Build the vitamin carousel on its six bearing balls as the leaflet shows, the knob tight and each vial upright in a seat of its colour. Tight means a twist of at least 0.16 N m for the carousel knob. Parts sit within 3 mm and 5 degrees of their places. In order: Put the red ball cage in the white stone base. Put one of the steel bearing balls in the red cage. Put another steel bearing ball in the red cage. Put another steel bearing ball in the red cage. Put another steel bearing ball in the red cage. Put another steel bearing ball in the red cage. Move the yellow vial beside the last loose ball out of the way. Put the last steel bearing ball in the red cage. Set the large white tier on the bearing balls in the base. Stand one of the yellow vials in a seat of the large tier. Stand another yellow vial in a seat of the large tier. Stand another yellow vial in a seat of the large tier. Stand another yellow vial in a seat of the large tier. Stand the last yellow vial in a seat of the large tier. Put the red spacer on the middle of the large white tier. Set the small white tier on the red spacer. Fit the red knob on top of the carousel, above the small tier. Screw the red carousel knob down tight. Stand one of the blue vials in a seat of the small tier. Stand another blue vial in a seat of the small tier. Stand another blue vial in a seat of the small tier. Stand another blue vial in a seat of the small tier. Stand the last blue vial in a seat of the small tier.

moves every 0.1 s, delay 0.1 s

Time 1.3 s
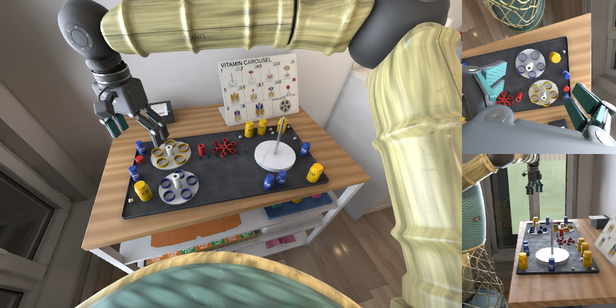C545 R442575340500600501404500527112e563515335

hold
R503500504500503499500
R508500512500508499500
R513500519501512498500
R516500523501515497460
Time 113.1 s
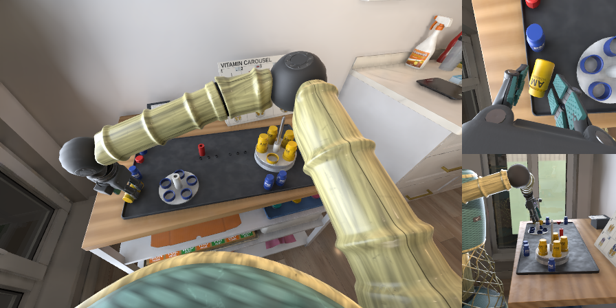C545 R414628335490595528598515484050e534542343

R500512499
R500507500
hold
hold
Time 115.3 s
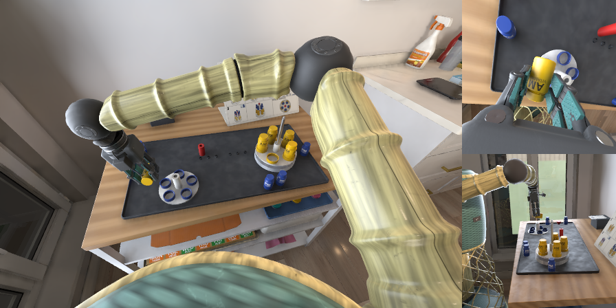C545 R435612340516598513596481521039e544534342

R526491506494488488500
R527493507494489488500
R528495507495489488500
R528496507495488488500e504485495
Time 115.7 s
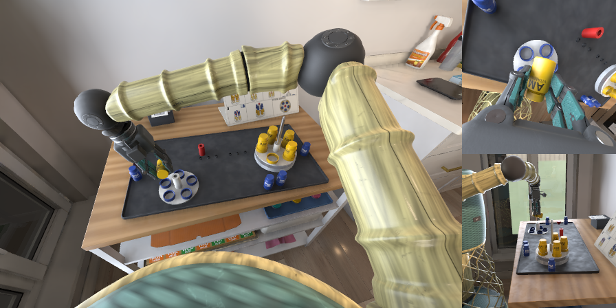C545 R448607343533594509585467542039e548531341

R529498507495488488500e502476491
R529499507495488488500e502478491
R528499507494488489500e500476489
R529499508494488489500e500477489
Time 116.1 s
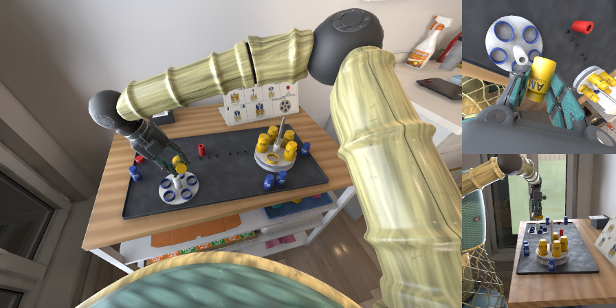C545 R459607346545589510570457557039e549524339

R529498508495488488500e500480490
R529499507495488488500e496475487
R529499507495488489500e498479489
R528498507495488489500
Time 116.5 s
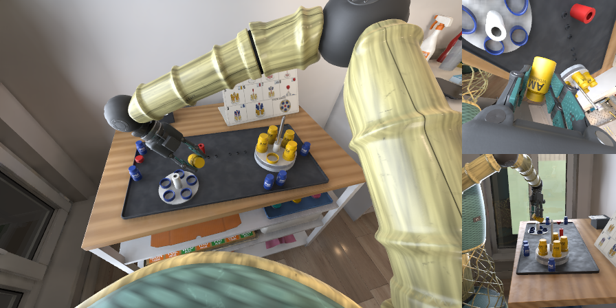C545 R472607349558580512550452572039e549513333

R529499508494488489500e502490494
R529499509494489488500e495479487
R528498507495488488500e495480488
R527498506495488489500e502489493
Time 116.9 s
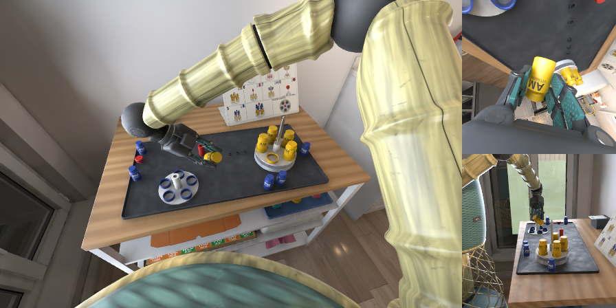C545 R485606353569570517528452583039e549506329

R529500508495488489500
R529500508495488488500
R527498507495488488500e494481487
R527499507495488489500e491477484
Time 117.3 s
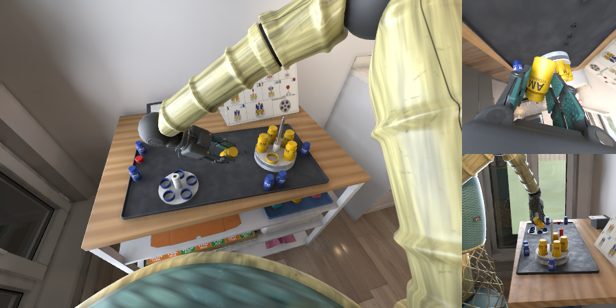C545 R499606357577558527500457590039e550500325

R528500507494488489500e498486490
R528502508494488489500
R528502508495488489500
R527502507495489489500
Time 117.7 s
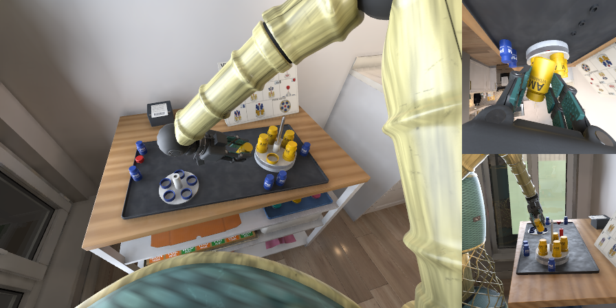C545 R510607360580548536479466592039e550496322

R527504507495488489500
R527506508495488489500
R526506508494488489500
R526506508494488489500
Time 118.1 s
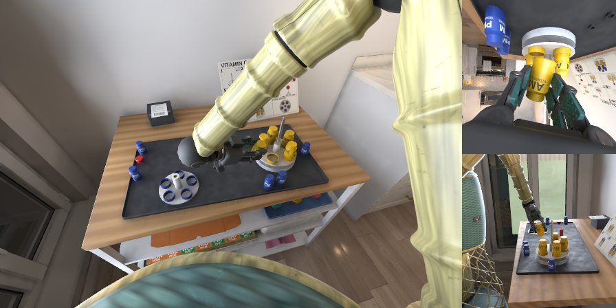C545 R524609365579536549455480587039e552494321

R526507508495488489500
R525507507495489489500
R519506505496491491500e508502502
R513504504497494494500e513506504
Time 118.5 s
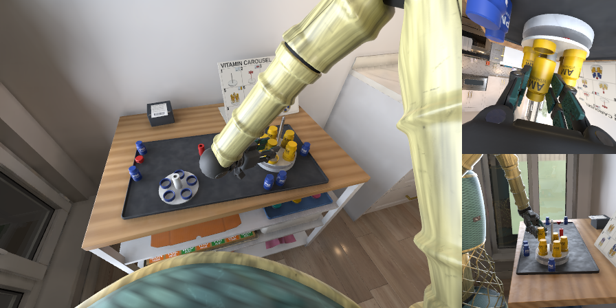C545 R535612368575527560439496579039e554494321

R507502502e509504503
R502500500500499499500
hold
hold
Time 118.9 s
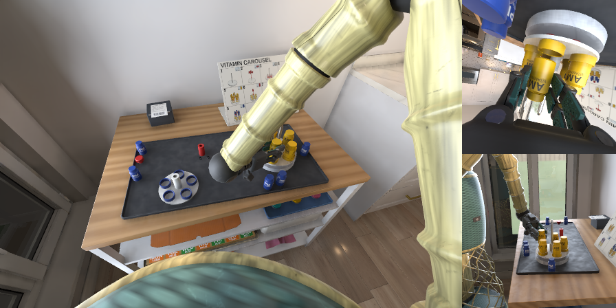C545 R538613369574526563435500576039e556495321

hold
hold
hold
R500505503500499501500
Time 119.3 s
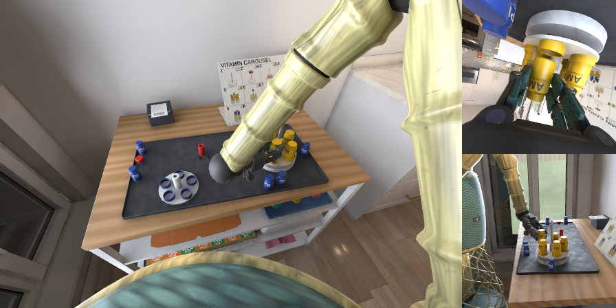C545 R538613369574526563435500576039e556495321

R500510505
R499511503
R499510500
R499509499
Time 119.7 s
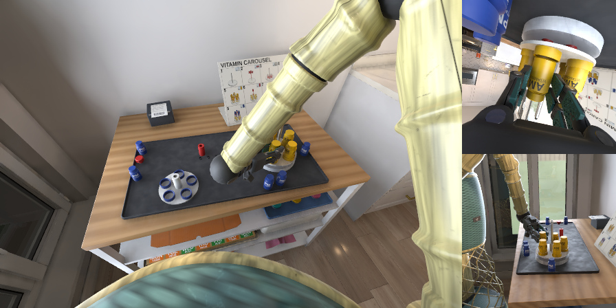C545 R538617370573526563435499576039e555498324

R500508500
R500505500
hold
hold
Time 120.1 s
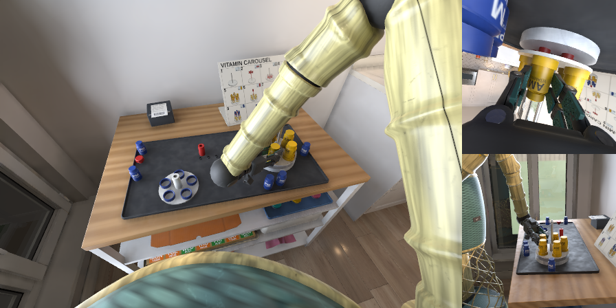C545 R538619370573526563435499576039e554500325

hold
R500500500500500500513
hold
hold
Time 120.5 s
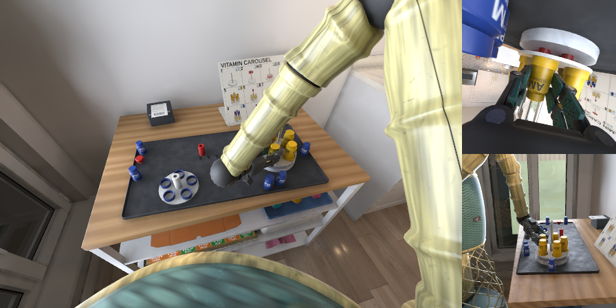C545 R538619370573526563435499576042e554500325

hold
hold
hold
R489493491
R478486483
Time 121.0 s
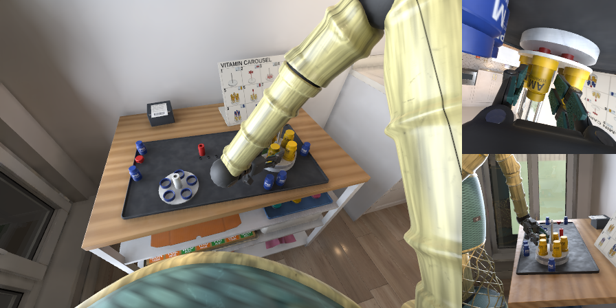C545 R537619370573526563435499576052e554500325

R472487488499501504500
R471494499496503509500
R474499506494505512500
R475501509493506514500
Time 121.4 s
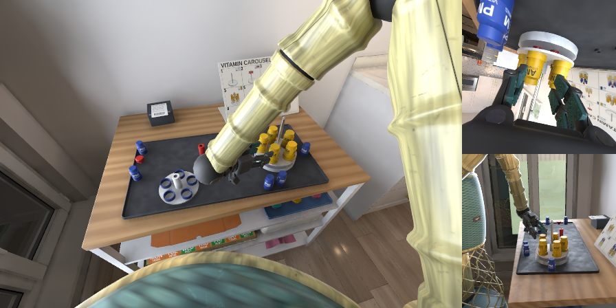C545 R524615366572538559438496578052e554497323

R474502510493506516500
R474502511493505516500
R474502512492505516500
R473503513492505516486e521517510
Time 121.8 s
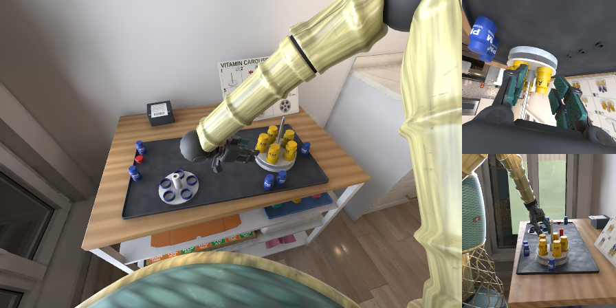C545 R513616370566557549445493583052e561500325

R473503513493505516500e519519511
R473503512493505516500
R473502511493505515500
R473502512493505515500
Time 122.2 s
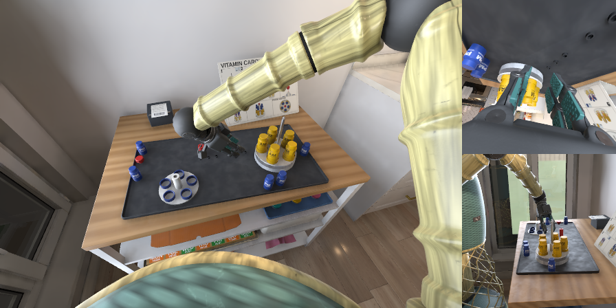C545 R501617375554577536454491588038e568507330

R473503512493505516500
R473503512493505516500
R472502512493505516500
R472502512493506516500
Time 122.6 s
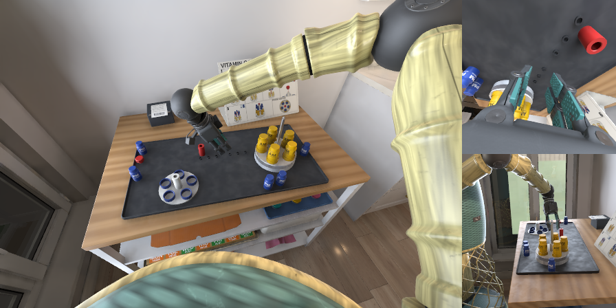C545 R489618380537590522464492593038e573516334

R473503512493506516500
R473503512493505516500
R473502512493505516500
R474502511493505515500
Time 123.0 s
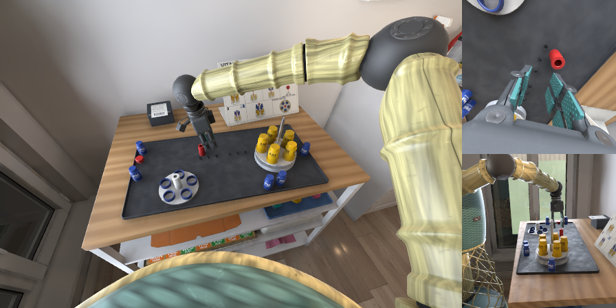C545 R477619385516598509473495596038e575527338

R479502509494504513500
R486501506496503509500
R493501503499502505500
hold
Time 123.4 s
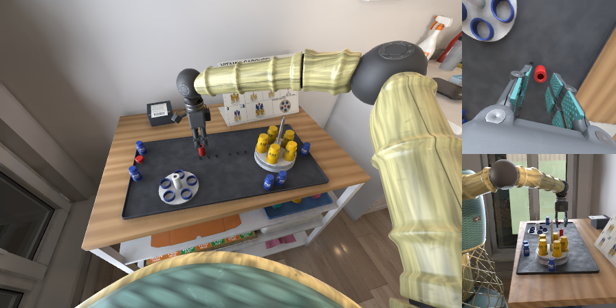C545 R469619388500600501479500598038e577536341

hold
hold
hold
R499509501
R499518501
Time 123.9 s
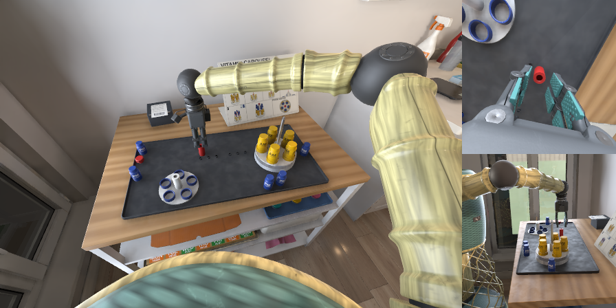C545 R468619388499600501479499598038e577537342

R499520501
R500516500
R500509499500500500500
hold
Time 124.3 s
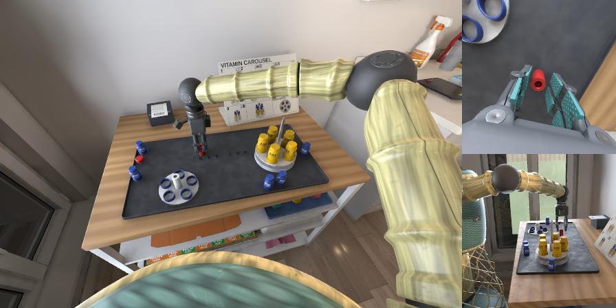C545 R468627389500600501479499598038e576541343

hold
R500499500500500500476
hold
hold
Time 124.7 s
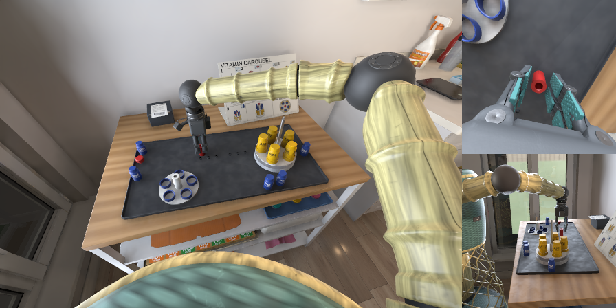C545 R468628389500600501479499598036e576541343

hold
hold
R500500500500500500492
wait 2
R506486500
R515471499500498500500
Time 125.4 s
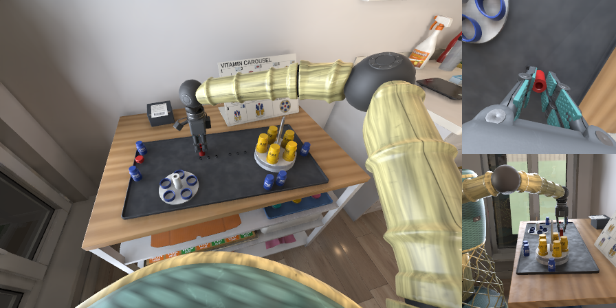C545 R468628389499600501479499598021e576541343

R527463498500496500500
R536463497499495500500
R539463498499494500500
R541464498499494500500
